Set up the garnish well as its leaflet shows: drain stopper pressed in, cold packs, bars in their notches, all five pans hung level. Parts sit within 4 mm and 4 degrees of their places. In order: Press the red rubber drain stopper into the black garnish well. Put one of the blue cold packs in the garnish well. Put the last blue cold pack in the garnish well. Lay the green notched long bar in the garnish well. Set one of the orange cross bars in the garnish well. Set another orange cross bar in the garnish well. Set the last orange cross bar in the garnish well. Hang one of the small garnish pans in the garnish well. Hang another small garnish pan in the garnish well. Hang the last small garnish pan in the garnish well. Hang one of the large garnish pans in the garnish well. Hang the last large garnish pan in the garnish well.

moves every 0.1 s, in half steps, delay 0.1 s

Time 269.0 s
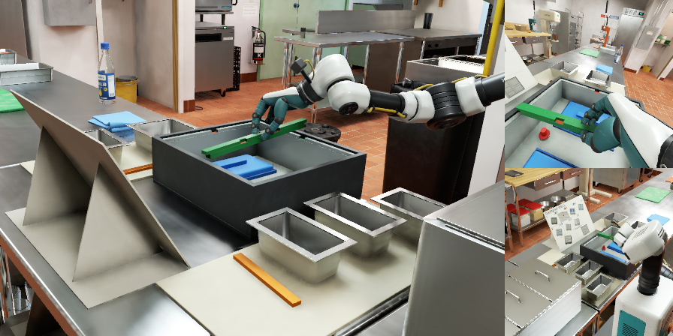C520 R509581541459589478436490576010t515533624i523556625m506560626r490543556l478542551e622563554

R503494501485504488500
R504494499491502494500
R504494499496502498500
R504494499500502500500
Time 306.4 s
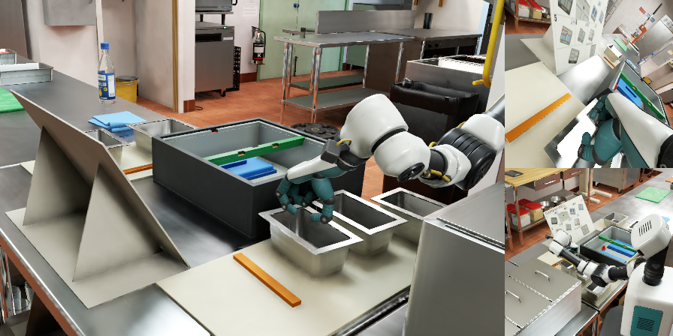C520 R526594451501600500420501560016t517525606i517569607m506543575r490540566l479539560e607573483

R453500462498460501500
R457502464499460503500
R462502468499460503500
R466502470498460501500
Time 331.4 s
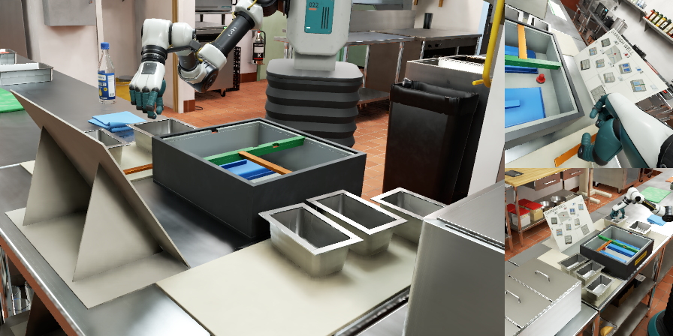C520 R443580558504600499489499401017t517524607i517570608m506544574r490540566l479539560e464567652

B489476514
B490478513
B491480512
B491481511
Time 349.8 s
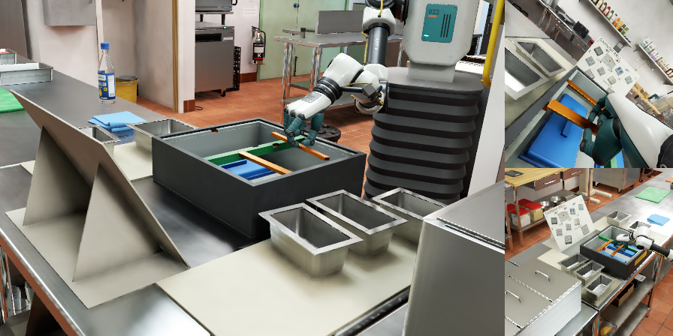C520 R531587532480597489425477438006t517532606i518561608m507545563r490543556l478542551e594573619

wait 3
R503496501497500499500
R501496502494502494500
R501498502493504493500
R501500502495502496500
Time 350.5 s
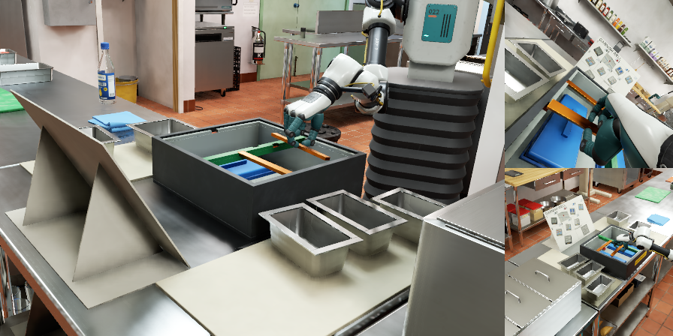C520 R531587532481597487424477439006t517532606i518561608m507545563r490543556l478542551e594573620

R503504501
R503506501
R503506501
R503506501
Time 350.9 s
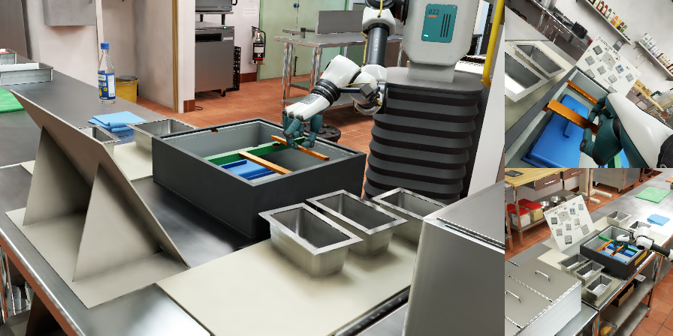C520 R531589532483597485423477440006t517532606i518561608m507545563r490543556l478542551e593574620

R503504501
R506502498
R506500498496500498500
R506502498495500496500
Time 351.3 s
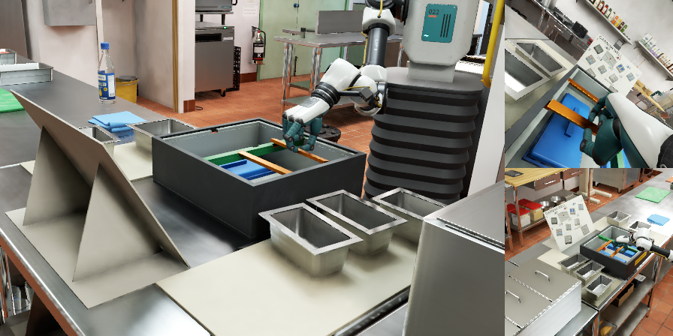C520 R531590531483597485423477440006t517532606i518561608m507545563r490543556l478542551e594574621

R503502501495500496500
R502500503
R503498505
R507498507502500499500
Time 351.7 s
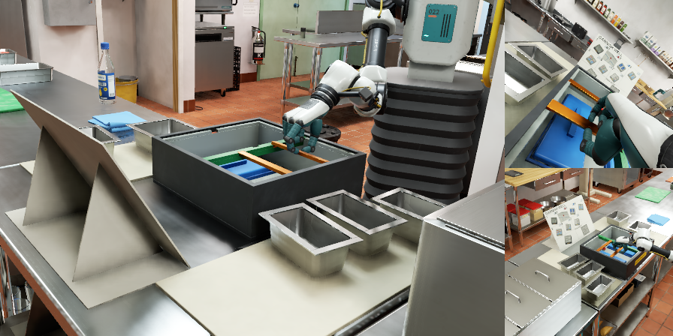C520 R531591531485597482423477440006t517532606i518561608m507545563r490543556l478542551e593575621

R508498504507500493500
R504498502515500483500
R503498501519500478500
R502500499519500478500
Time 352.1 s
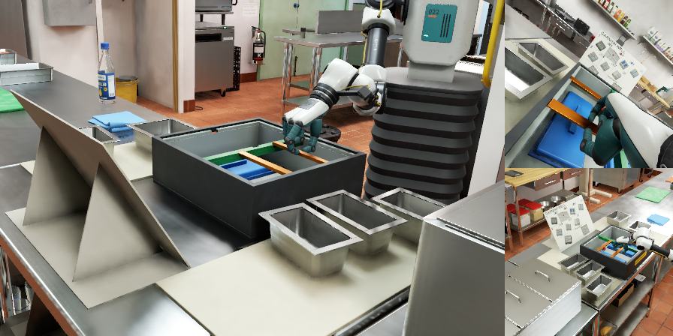C520 R532592532490599487422484440006t517532606i518561609m507545563r490543556l478542551e592573620

R502500499513500484500
R501500502
R501500502503500498500
hold
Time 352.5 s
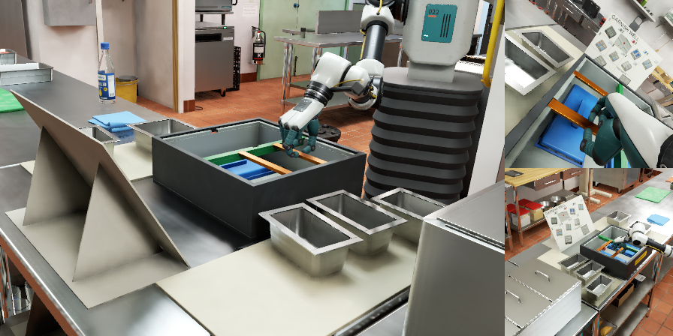C520 R532593532502600497421499439006t517532606i518561609m507545563r490543556l478542551e588569616

R503498501500500500500
hold
hold
hold
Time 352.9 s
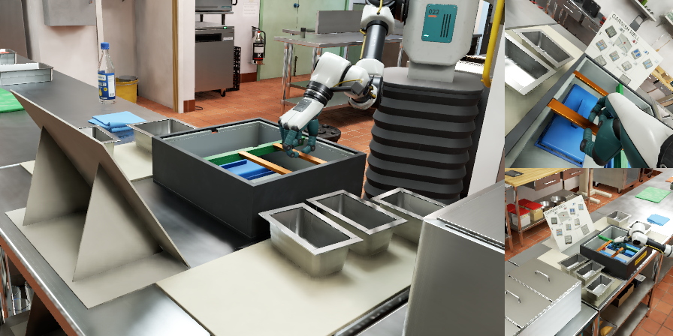C520 R532593532502600497421500439006t517532606i518561609m507545563r490543556l478542551e588568615

Rt500503499i501494497
R503496501t500501500i500499500
Rt500498500i500502500
R503492501t500496500i500505500
R503478501t499491500i499509499m500499503r500499502l500499501
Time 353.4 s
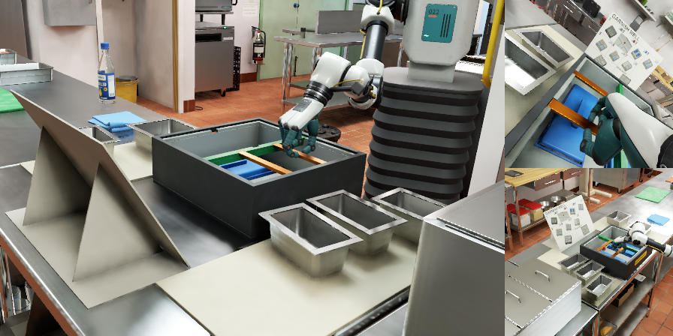C520 R532593532502600497421500439007t517531607i518561609m507545563r490543556l478542551e588568615

R503462501t500492500m500499506r500497503l501498505
R502468503t500497500i499504500r500499505l500499504
Ri500501500m500500506r500499503l501498504
Ri500499500m500500506r500500502l500499504
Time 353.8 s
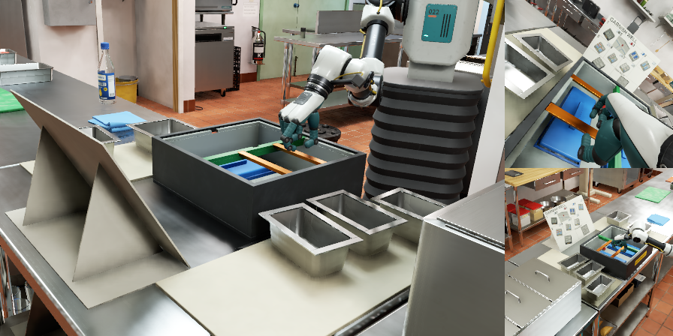C520 R532588532502600497421500439019t517523607i517570608m507544568r490541559l478540554e588567614

R503496501r500501504l501499504
Rr500501504
hold
Rr500500502l500500501
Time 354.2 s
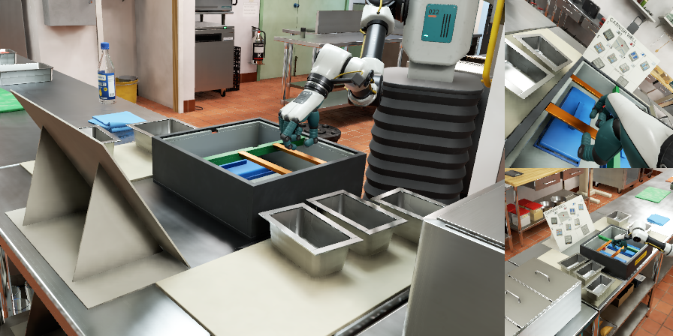C520 R532588532502600497421500439017t517524607i517569608m507544574r490542563l479539559e588567614

R501486504500498500500r500499501
R495466511501494502500
R484460520501486502500r500499501
R474472534504476502500
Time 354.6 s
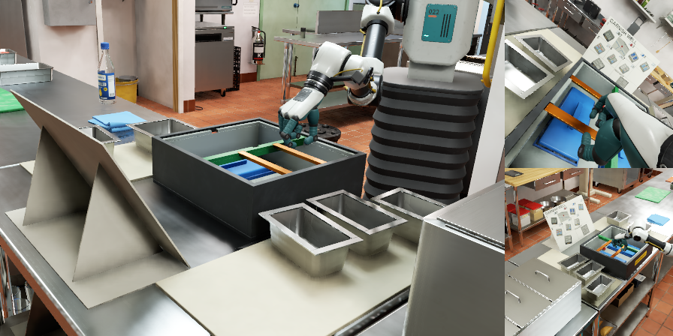C520 R532586533502600497422500438017t517525607i517569608m507544574r490541565l478539559e587567614

R465490548505468504500
R460496555503464505500
R458498559503460505500
R456496560503458505500
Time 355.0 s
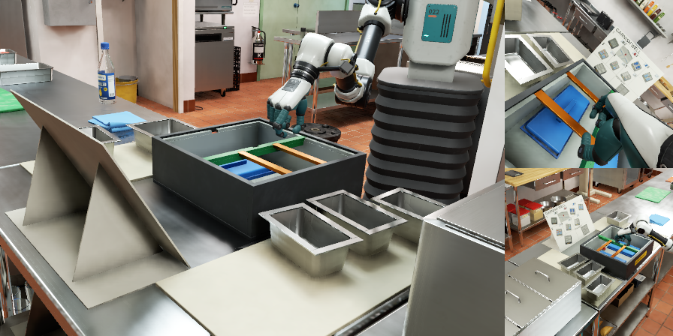C520 R525583541500600500436500423017t517525607i517569608m507544574r490540566l478539559e578569621

R456496560503458505500
R456498560503458505500
R458498559504460507500
R457496558502460506500
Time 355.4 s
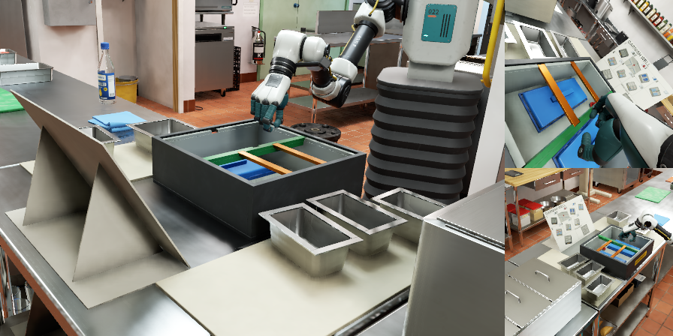C520 R515583553496600502461500408017t517525607i517569608m507544574r490540566l478539559e564571634

R457496558502460506500
R456498560500460507500
R456498560500458507500
R456496563499458506500
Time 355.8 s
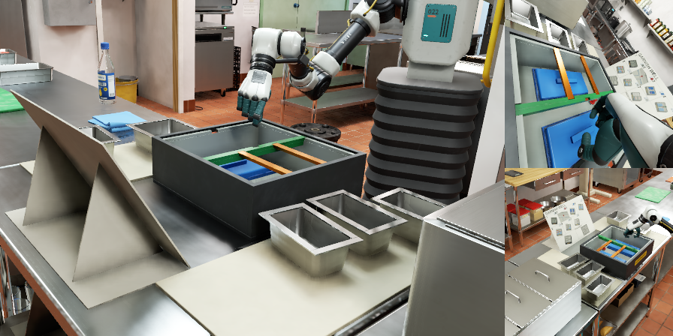C520 R506583564490599501487500401017t517525607i517569608m507544574r490540566l478539559e551567649

R456496560499460506500
R456498560499460506500
R456498560499460506500
R456498560497460507500
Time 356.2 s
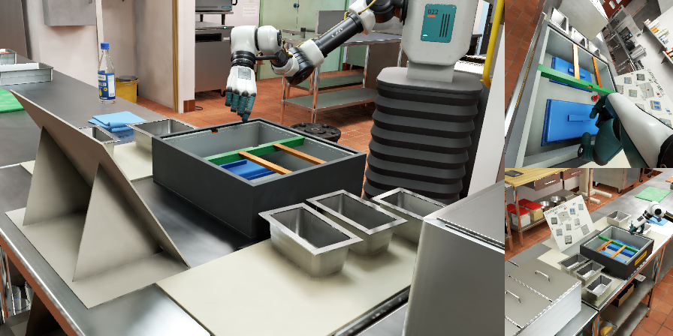C520 R496583576485599498516500401017t517525607i517569608m507544574r490540566l478539559e539558664

R456496560497460507500
R456496560497458507500
R456500560497458507500
R458506557496462505500
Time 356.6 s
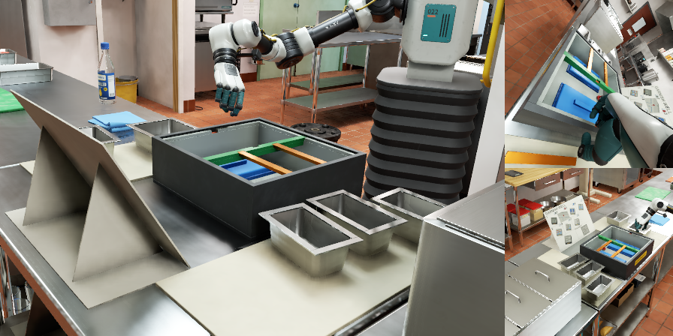C520 R487583588482598492543500410017t517525607i517569608m507544574r490540566l478539559e532548674

R466528549498468504500
R477558534498476504500
R490588521498486501500
R498602508
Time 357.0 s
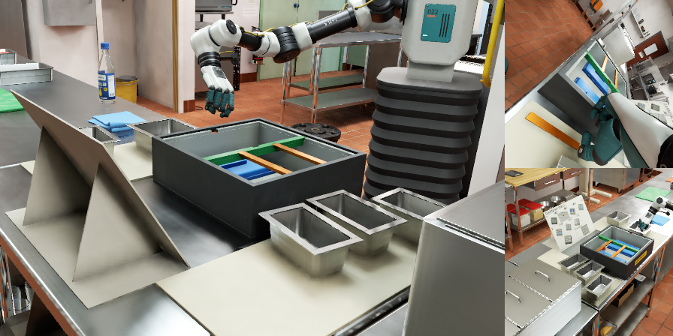C520 R479589598482597485562500422017t517525607i517569608m507544574r490540566l478539559e531545673

R502594503
R506574501501500502500
R504546502
hold
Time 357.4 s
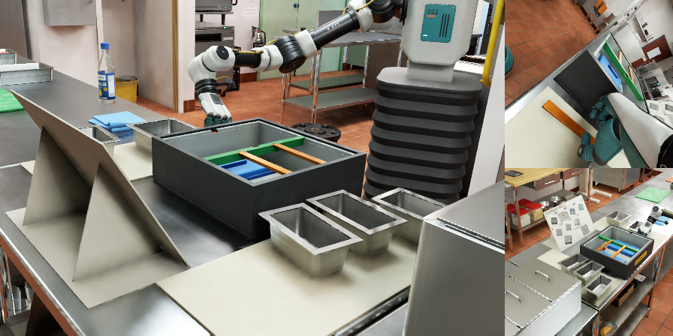C520 R479608599483597484564499423017t517525607i517569608m507544574r490540566l478539559e534552667

R503500501
hold
R504496502
R504496502
hold
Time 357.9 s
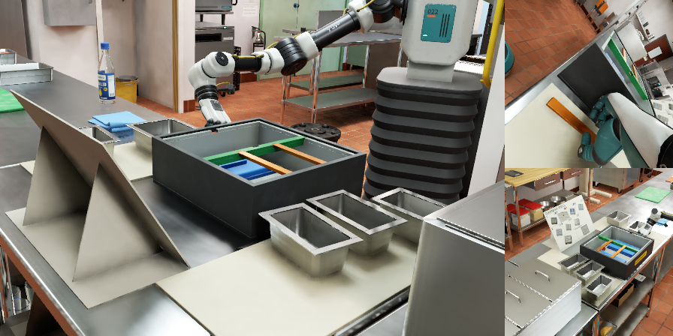C520 R479611599482597484564500424017t517525607i517569608m507544574r490540566l478539559e535553666

hold
R505510504
R506522506499500503500
R506528506
R504524502
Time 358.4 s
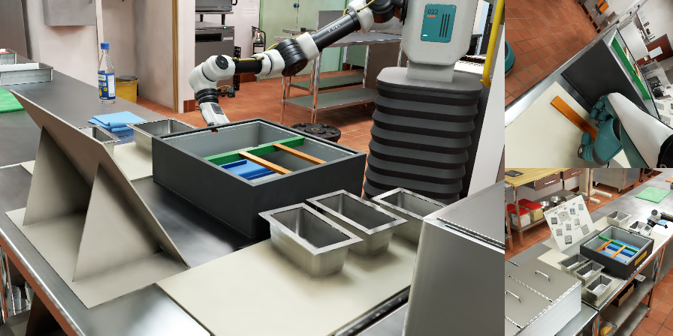C520 R479614599481597484564500423017t517525607i517569608m507544574r490540566l478539559e536553666

R506514501
hold
Ri500501500
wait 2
Rt501505500i501496501
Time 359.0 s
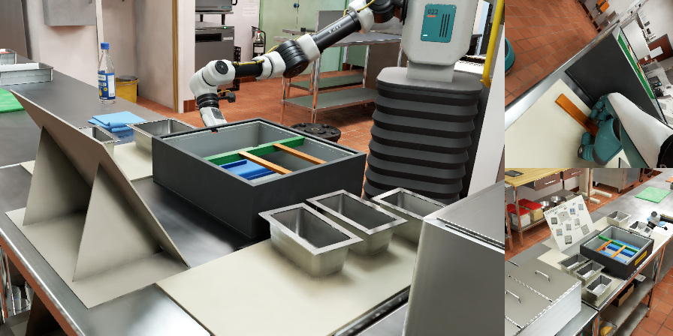C520 R479617599481597484564500423017t517525607i517569607m507544574r490540566l478539559e536555665

hold
Ri500495501
Rt500502500i500495500
Rt500501500i501494500
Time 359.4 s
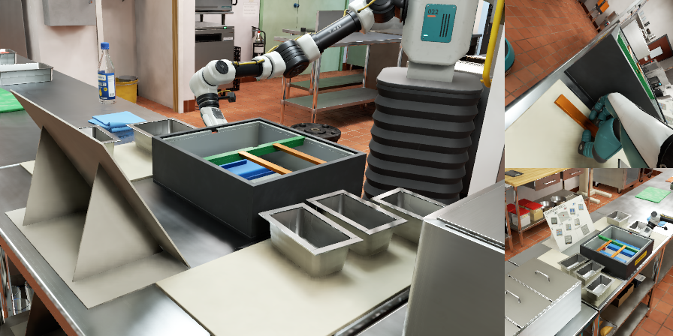C520 R479617599481597484564500424010t518529607i517565608m507544574r490540566l478539559e536555665

Rt500497500i501494500
Ri501495500
Rt500500499i500499499
Rt500505498i500497498m500500498r500500498l501500499
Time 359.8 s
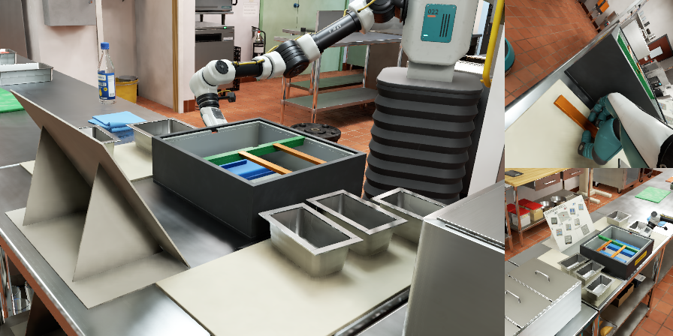C520 R479617599481597484564500424010t518527607i518560608m507544574r490540566l478539559e536555665

Rt501510497i501494496m500500497r500500497l501500497
Ri501492497m500500497
Ri501493497m500500497r500500497
R503498501t500504499i501495499m500500497r500500497l501501497
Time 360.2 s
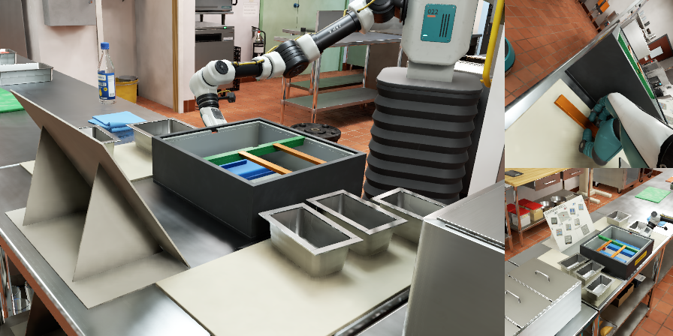C520 R479617599481597484564500424006t518531606i518560607m507544571r490540563l479539557e536555665

Rt500504498i501494497m500500497
Rt500505498i501493497m500500497r500500497
R504498499t500506497i501492496m500500497r500501497l500500498
Rt501507497m500500497l500500498
Rt501507496i502491495m500500497r500501497l500500498
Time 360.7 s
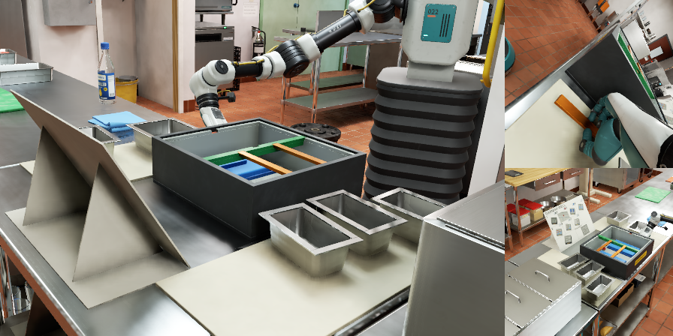C520 R479617600481597484564500424006t518531606i518560608m507544567r490540559l479540554e536555665

Ri502492496l500501498
Rm500501498
Rr499501499
R504492499
R504478499
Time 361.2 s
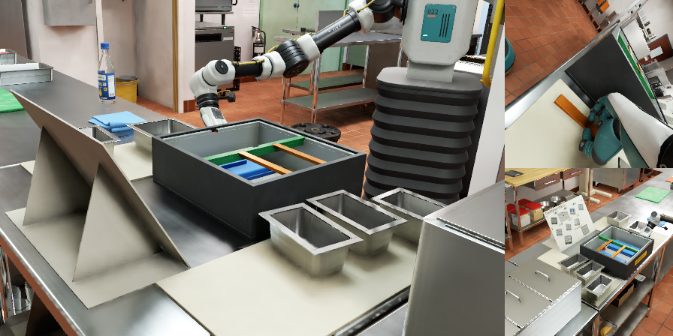C520 R479617599481597484564500424006t518532606i519560608m507545563r490542557l479541551e536555665

R504454499t500505497r500501499l500501500
R503422501t499502498i500495497
R504398502i500495498r500501500
R504382499500502500500t499503498i500494497
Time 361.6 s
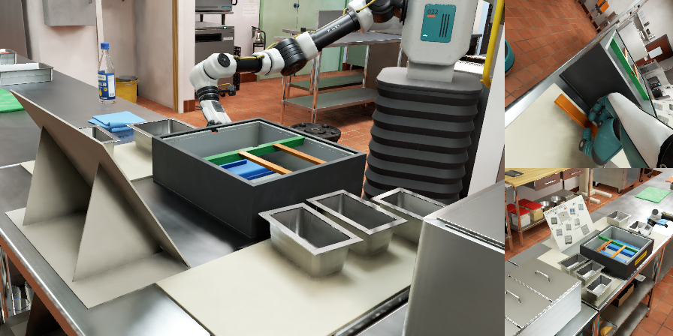C520 R479610599481597484564500424006t518532606i519561608m507545563r490543556l478542551e535553669

R507386496499506498500t499504498i501493497
R508406483499516498500i502492496
R510436472498528497500t500506497i502491496
R516464463495538496500i501491495
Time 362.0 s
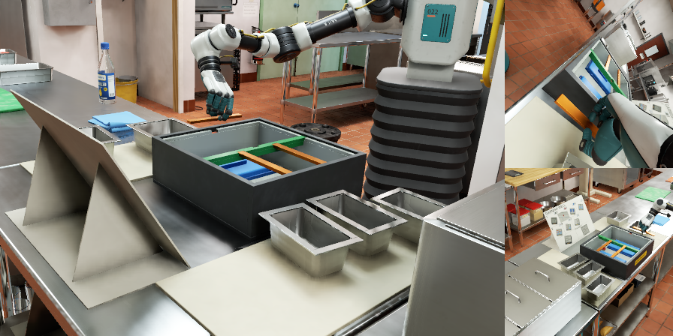C520 R479589598480597485561500420006t518532606i518561608m507545563r490543556l478542551e530544676

R517482460493542497500i501491495
R517490460493542497500
R515492461493540497500t500507496
R515490461494540499500
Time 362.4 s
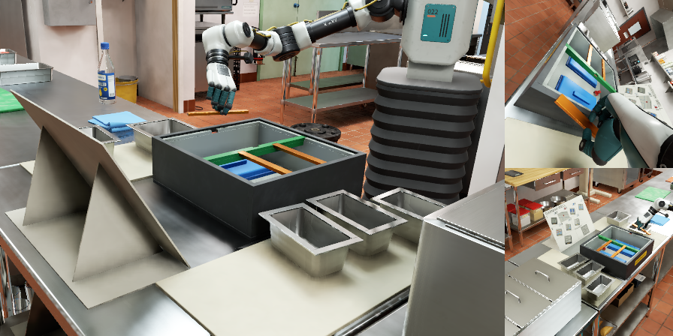C520 R482584590479597488537496407006t518532607i518560608m507545563r490543556l478542551e531545679

R517490460494542499500
R517492460494542499500
R518492459493542500500
R517492460493542500500
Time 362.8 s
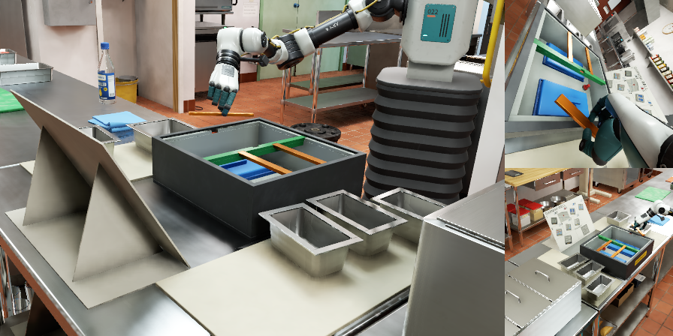C520 R484583583477597490509492401006t518532607i518560608m507545563r490543556l478542551e534552677

R516490458493542500500
R516490458494542502500
R517492460494542502500
R517492460495542503500
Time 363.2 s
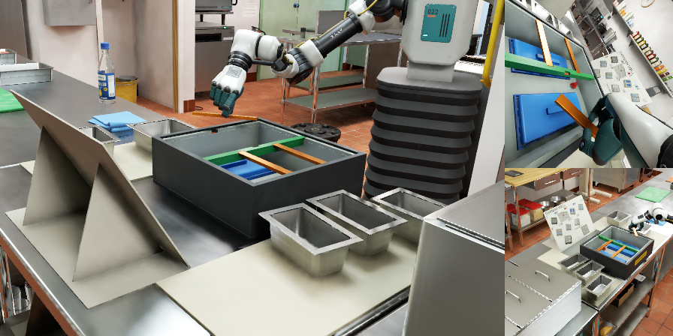C520 R487582574475597492480487403006t518532607i518560608m507545563r490543556l478542551e542562667

R517490460495540503500
R517492460495540503500
R515492461495542503500
R515492461495542503500
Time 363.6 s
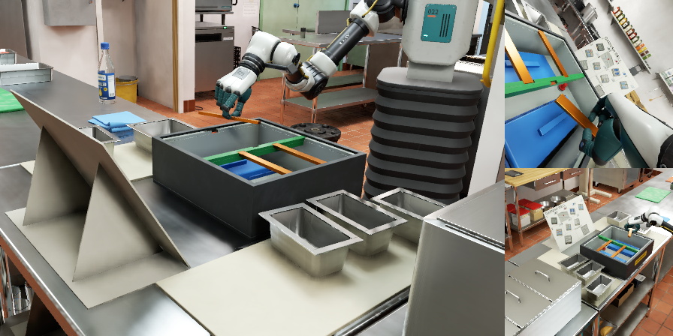C520 R490581566472596496454483413006t518532607i518560608m507545563r490543556l478542551e552570652

R515492461496540505500
R514500464498538504500
R515510468498534504500
R511526481498522504500
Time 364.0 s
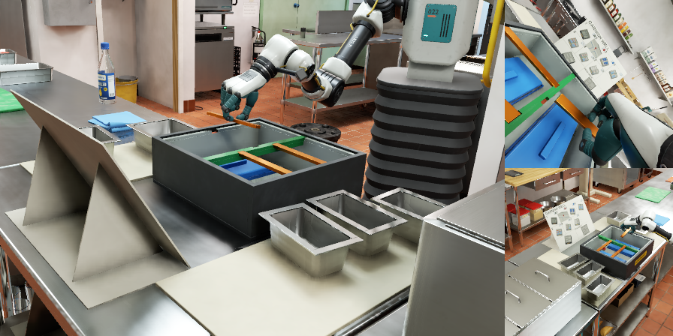C520 R492581559470595501432479430006t518532607i518560608m507545563r490543556l478542551e563572636

R506538491499512503500
R502530499
hold
hold
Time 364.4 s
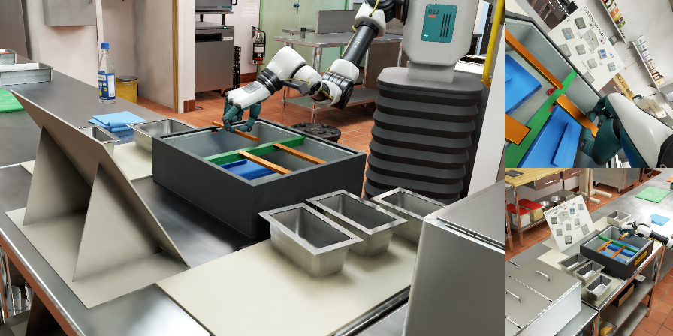C520 R493587556469595504425478438006t518532607i518560608m507545563r490543556l478542551e568572632

hold
hold
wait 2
R502496503497498499500
R502494503494494499500
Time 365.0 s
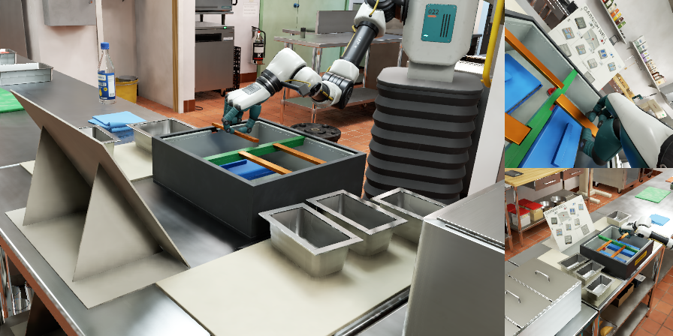C520 R493587556469595503425478438006t518532607i518560608m507545563r490543556l478542551e568572632

R502496503494492499500
hold
R503502501
R503504501
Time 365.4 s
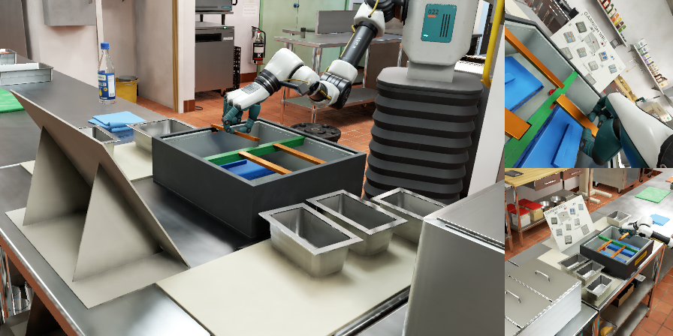C520 R493587556470595500427477435006t518532607i518560608m507545563r490543556l478542551e567573635

R504508502
R504508502
R502506503
R499502506501500502500
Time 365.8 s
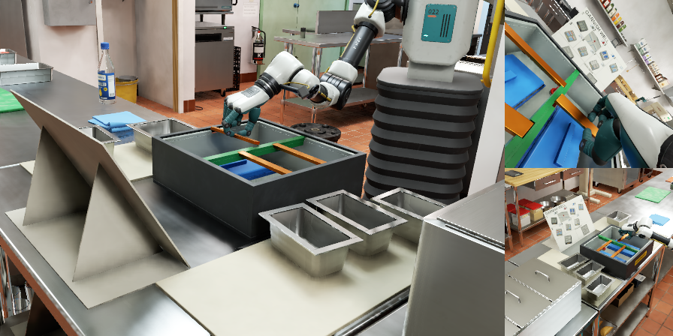C520 R493590556470595500427477436006t518532607i518560608m507545563r490543556l478542551e568574635

R499500506502500503500
R499500503503500505500
R503500501505500504500
R506498501
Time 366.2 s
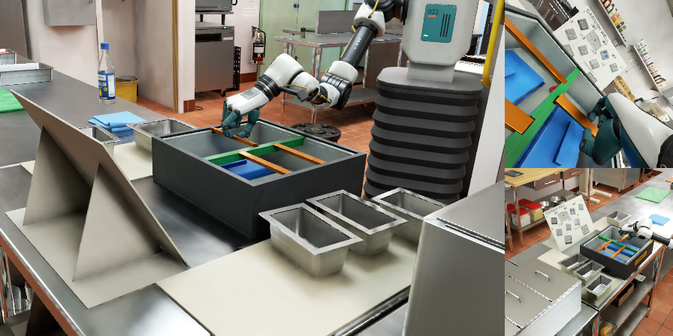C520 R492591557468595501428476435006t518532607i518560608m507545563r490543556l478542551e568574636

Rt499506497i502490495
R508496504501500497500
R508498504506500491500
R504498502513500484500
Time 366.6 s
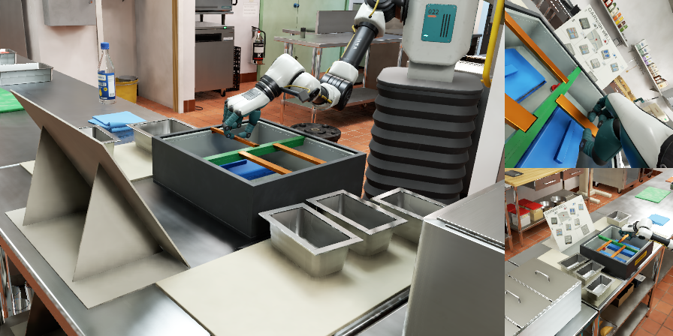C520 R493591557469595503427478435006t518532607i518560608m507545563r490543556l478542551e568574635

R503500501519500478500
R503500501519500478500
R503502501515500483500
R503502501
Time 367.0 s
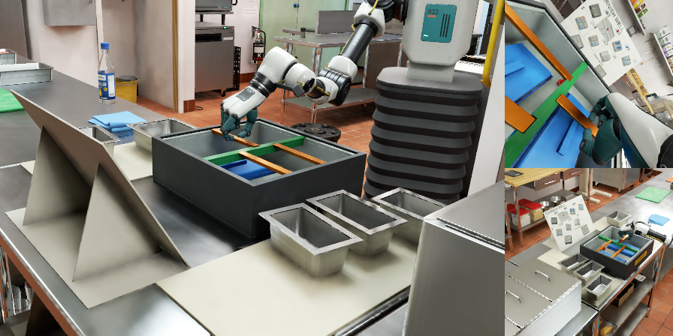C520 R493592557482597514426496433006t518532607i518561608m507545563r490543556l478542551e566569629

R503500501
hold
hold
hold
hold
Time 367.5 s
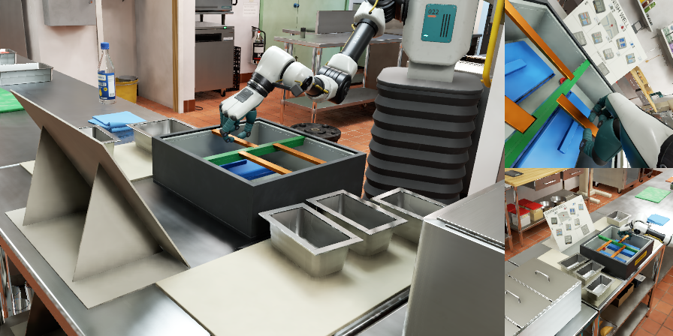C520 R493592557484597516425499433006t518532607i518560608m507545563r490543556l478542551e565567627

hold
Rt500503498i501495497
R503496501t501500500i500499500
Rt500498500i500502500
R503492501t500495501i500504500
R503480501t499491500i499509500m500499503r500499502l500499501
R501464502i499508499m500499506r500498504l500500503
R501456502t499497499i499505499r500499503l500499503
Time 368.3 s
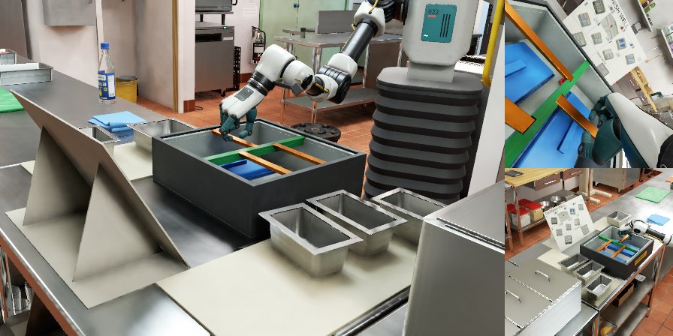C520 R493591557484597516426499433015t517525607i518567608m507544564r490542557l478541552e565567627

R503454501t500501500m500500506r500499507l501498506
R503458501t500502500i500499500m500500506
R502466503r500499505l500500503
R502478503r500500502l500500502
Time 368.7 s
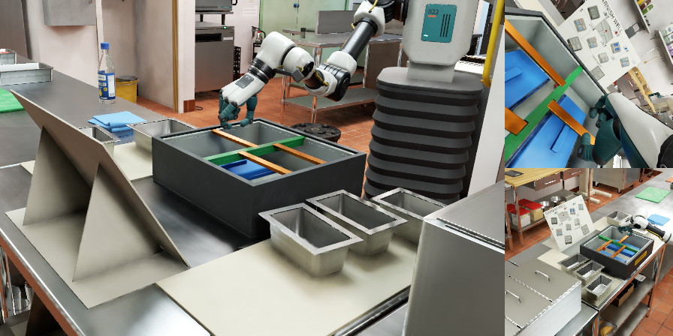C520 R493583557484597516426499433017t517524607i517569608m507544572r490541564l479539558e563564626

hold
R503494501r500500501
hold
hold
hold
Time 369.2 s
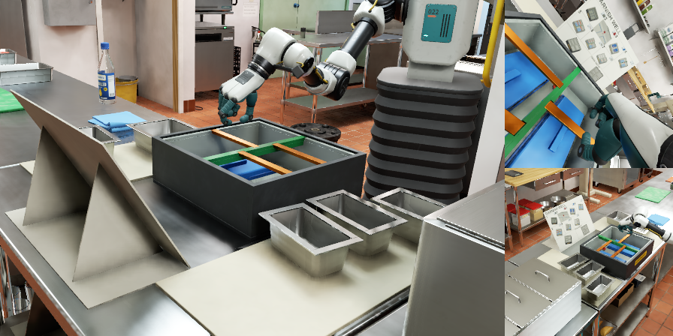C520 R493581557484597516426499433016t517525607i517569608m507544574r490540566l478539559e563564625

Rt500499507i503492503m499497504r500498505l502496501
Ri503494503m499502509r499502510
Rt500499507i503496503m499504510r499502510l502496501
Rt500499505i502508504m499505511r498504510l502497502
Rt500498505i501509505m499506510r499505510
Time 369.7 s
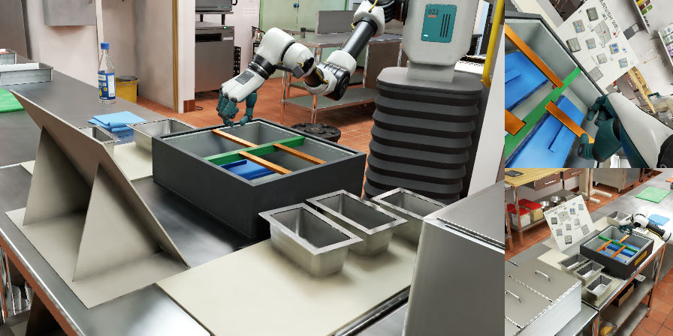C520 R493581557484597516426499433016t517524614i520564611m506546583r489541576l480535561e563564625

Rt499497504i500508504m500507510r499506510l501499501
Rt500497504i500505504m500508510r500507510
Rt499497503i500505503m500509510r500508510
Rt499497503i499504503m500510509r500509509
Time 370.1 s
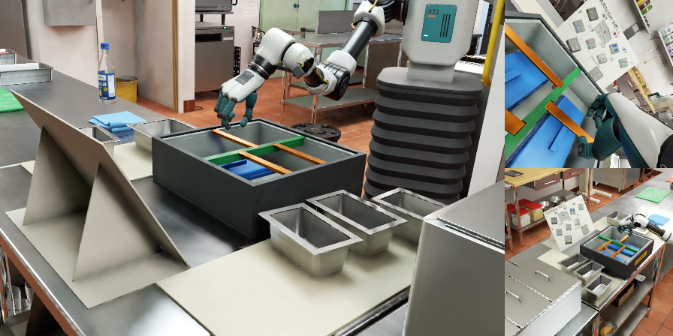C520 R493581557484597516426499433029t517520620i521574617m505553596r488548589l481533562e563564625

Rt499496503i500505503m500511509r500510509
Rt499494503i500505503m500512508r500511508
Rt499494502i500505502m500512507r500512507
Ri500505502m499510506r500513506
